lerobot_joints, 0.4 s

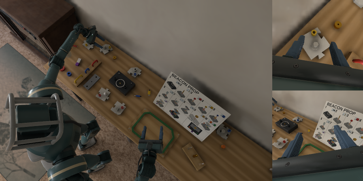R joints 47 52 -12 110 -84 66 -35, 511 -209 336, 56 77 -31, 82 -47 32, 76. L joints 30 60 6 51 -93 84 -69, 498 598 78, 58 -41 -70, -57 -82 1, 61. Torso joints 356. Base. Camera 354 -362 1324, 16 36 -92, 91 -43 -1
{"right_j1.pos": 46.5, "right_j2.pos": 52.3, "right_j3.pos": -11.9, "right_j4.pos": 110.0, "right_j5.pos": -84.0, "right_j6.pos": 65.5, "right_j7.pos": -35.4, "right_grip.pos": 69, "left_j1.pos": 30.2, "left_j2.pos": 59.6, "left_j3.pos": 5.6, "left_j4.pos": 51.2, "left_j5.pos": -92.7, "left_j6.pos": 84.2, "left_j7.pos": -69.3, "left_grip.pos": 56, "t1.pos": 355.7, "forward.pos": 0.0, "left.pos": 0.0, "turn_left.pos": 0.0}

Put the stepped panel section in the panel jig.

{"right_j1.pos": 46.5, "right_j2.pos": 52.4, "right_j3.pos": -11.9, "right_j4.pos": 110.0, "right_j5.pos": -84.0, "right_j6.pos": 65.5, "right_j7.pos": -35.4, "right_grip.pos": 69, "left_j1.pos": 30.9, "left_j2.pos": 56.8, "left_j3.pos": 3.8, "left_j4.pos": 46.6, "left_j5.pos": -93.3, "left_j6.pos": 81.2, "left_j7.pos": -74.0, "left_grip.pos": 33, "t1.pos": 355.8, "forward.pos": -0.1, "left.pos": -0.1, "turn_left.pos": 0.0}
